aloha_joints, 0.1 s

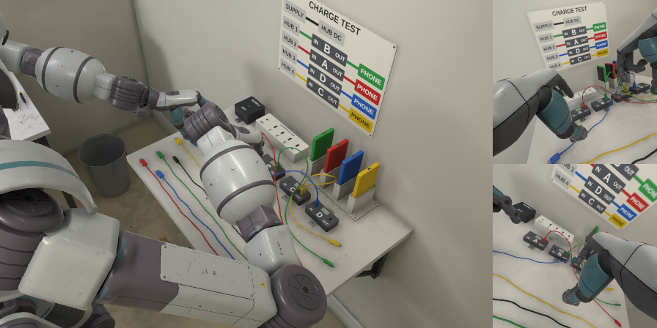R joints 63 32 -70 121 23 -95 75, 589 8 960, 1 1 -100, 100 -3 1, 49, tips 22 7 153, 22 100 150, 8 54 93. L joints 39 70 -56 126 3 -29 87, 588 206 953, 33 -41 -85, -91 10 -40, 55, tips 22 -7 153, 21 -111 155, 9 -54 92. Torso joints 543. Base. Camera 73 -696 1882, 41 55 -73, 80 -60 0
[0.680, 1.217, -0.980, 2.191, 0.049, -0.515, 1.513, 0.46, 0.022, -0.007, 0.153, 0.021, -0.111, 0.155, 0.009, -0.054, 0.092, 1.105, 0.551, -1.220, 2.108, 0.398, -1.663, 1.315, 0.41, 0.022, 0.007, 0.153, 0.022, 0.100, 0.150, 0.008, 0.054, 0.093, 0.543, 0.000, 0.000, 0.000]

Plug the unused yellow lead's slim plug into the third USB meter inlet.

[0.728, 1.140, -1.023, 2.206, 0.163, -0.557, 1.501, 0.34, 0.022, -0.018, 0.153, 0.021, -0.101, 0.155, 0.009, -0.054, 0.092, 1.076, 0.671, -1.198, 2.183, 0.421, -1.626, 1.305, 0.31, 0.022, 0.016, 0.145, 0.024, 0.091, 0.135, 0.008, 0.054, 0.093, 0.543, 0.000, 0.000, 0.000]
